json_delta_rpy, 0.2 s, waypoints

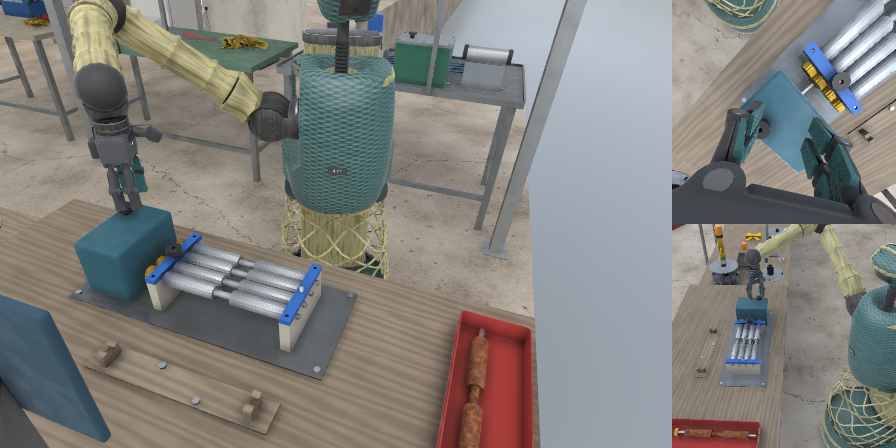R 606 -447 203, 0 0 -100, 98 21 0, 59. Base. Camera 1388 -12 703, -81 1 -58, -1 100 4

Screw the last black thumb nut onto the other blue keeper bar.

{"arm": {"position": {"x": -24.7, "y": -36.2, "z": -4.0}, "rotation": {"roll": 0.1, "pitch": 0.4, "yaw": 27.4}}}
